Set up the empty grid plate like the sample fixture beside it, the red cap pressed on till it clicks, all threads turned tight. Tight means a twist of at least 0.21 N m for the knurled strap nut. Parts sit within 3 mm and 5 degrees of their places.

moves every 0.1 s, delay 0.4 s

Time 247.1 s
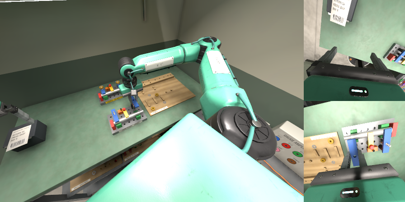C549 R471614349500600500412500453023e561550373 L370589293500600499577500564110e347547204 E460548

hold
hold
hold
hold
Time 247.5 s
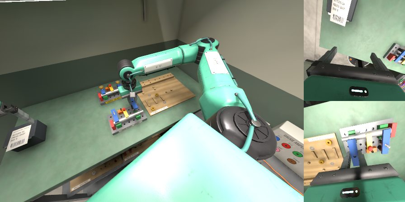C549 R470615348499600500412499453023e560551373 L370589293500600499577500564110e347547204 E460548

R501502499
R501507499
R501508499
R500506499
R500507499
R501509499
R501513499
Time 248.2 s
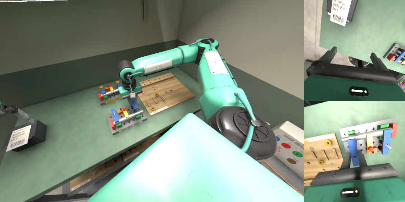C549 R471617349499600500412499453023e560552373 L370589293500600499577500564110e347547204 E460548

R501516499
R501514499
R501508499
R501502499
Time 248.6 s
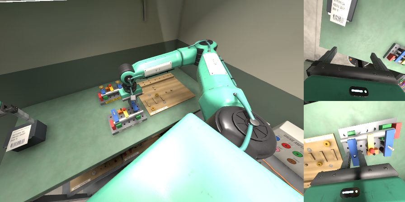C549 R471621348499600500412499453023e560554373 L370589293500600499577500564110e347547204 E460548

hold
hold
R500499499500500500513
hold
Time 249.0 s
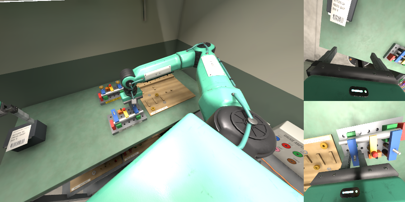C549 R471626348499600500412499453023e559556373 L370589293500600499577500564110e347547204 E460548

hold
hold
R501495500
R501485500
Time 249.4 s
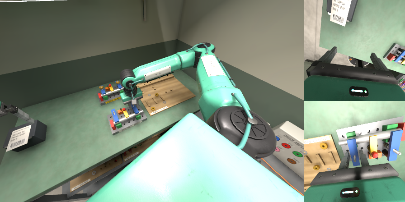C549 R470626348499600500412499453036e559556373 L370589293500600499577500564110e347547204 E460548

R503474504
R507464510e509483497
R513464521
R519472533
R524485541500500499500
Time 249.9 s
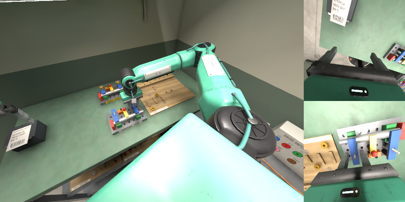C549 R471623349499600500412499453036e561554373 L370589293500600499577500564110e347547204 E460548

R525496546
R526505547
R526511546
R524518543e514507495
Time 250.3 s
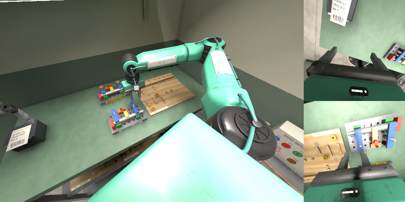C549 R476610360499600500412499453036e571550371 L370589293500600500577500564110e347547204 E460548

R522527539e511506496
R517534530
R511538520
R506534510
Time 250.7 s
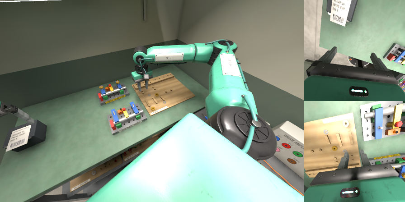C549 R487613379500600499412499453036e580553367 L370589293500600499577500564110e347547204 E460548

R503524503
R501512500
hold
R500500499
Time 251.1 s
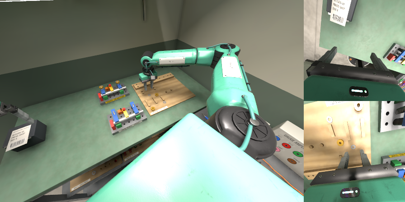C549 R493627391500600499412499453036e582557367 L370589293500600499577500564110e347547204 E460548

hold
hold
hold
hold
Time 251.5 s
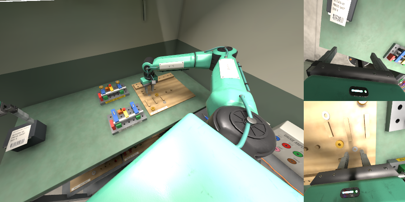C549 R494633391500600500412500453036e582558367 L370589293500600499577500564110e347547204 E460548

hold
R499505499500500500497e494499502
R498511498e492501503
R499516498e492502503
R500517498
R500512499
R501508499
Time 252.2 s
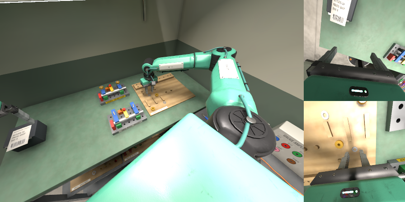C549 R493636391500600500412500453033e581559367 L370590293500600500577500564110e347548204 E460548

R501503500
hold
R500499499
hold
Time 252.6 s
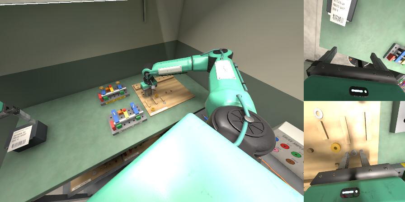C549 R493642391500600500412500453033e580561368 L370591293500600499577500564110e347548204 E460548

hold
hold
R500499499500500500467
hold
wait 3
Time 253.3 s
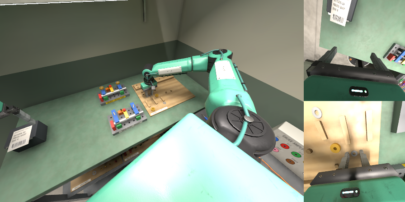C549 R493643391500600500412500453033e580561368 L370591293500600499577500564110e347548204 E460548

hold
R501493499
R500484499
R498470497
R496457494
R492453490500497500500
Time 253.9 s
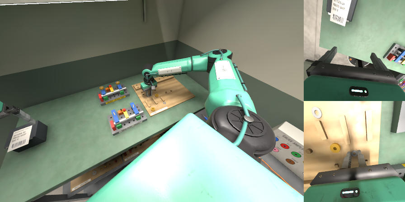C549 R493642391500600500412500453020e580561368 L370591293500600499577500564110e347548204 E460548

R488456485500491499500
R485466482500481499500
R485476483500470500500e489491504
R486484483500462500500e488491504
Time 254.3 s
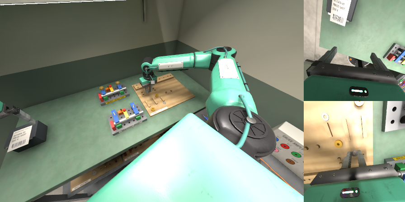C549 R491627389499600500412499452020e581557367 L370591293500600499577500564110e347548204 E460548

R484488481500460500500
R483492479500460500500
R481495477499460500500
R480497476499460500500
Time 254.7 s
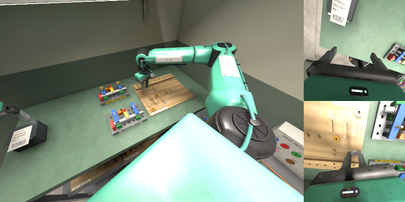C549 R485616382500600500438500422020e577553368 L370591293500600499577500564110e347548204 E460548

R478498475500460500500
R478499475500461500500e476498506
R479499475500461500500e475495505
R479499475500460500500
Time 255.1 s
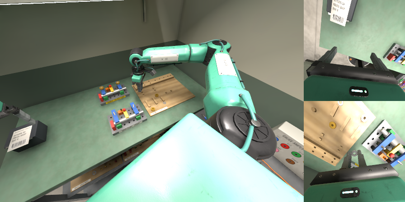C549 R477614374500600500491500400020e570552371 L370591293500600499577500564110e347548204 E460548

R479499474500460500500
R478499474499460500500
R478499475499460500500
R479499476499460500500
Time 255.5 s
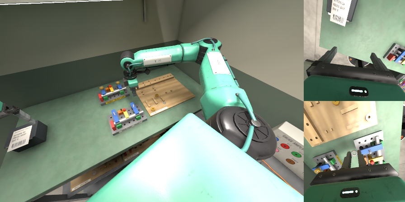C549 R468613364500600500547500412020e560550373 L370590293500600499577500564110e347548204 E460548

R480500476500460500500e471498501
R481500477500460501500
R482499478500460501500
R484500480500461500500
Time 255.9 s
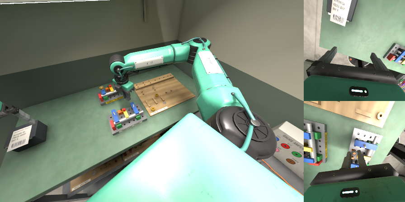C549 R459613353500600500588500452020e549551374 L370590293500600499577500564110e347548204 E460548

R486501482500461500500
R486501483499465500500
R485502482500474500500
R486504483500484500500e476501497
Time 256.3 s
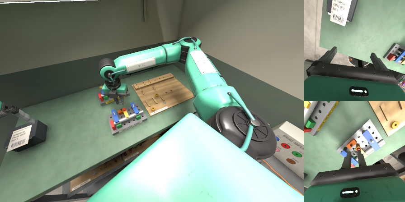C549 R451613345500600500600500508020e539551374 L370590293500600499577500564110e347548204 E460548

R491506488e484502498
R496506493e492501499
Re495503499
hold
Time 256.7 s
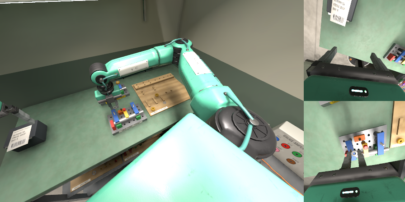C549 R445615337500600500589500546020e530552374 L370590293500600499577500564110e347548204 E460548

hold
hold
hold
hold
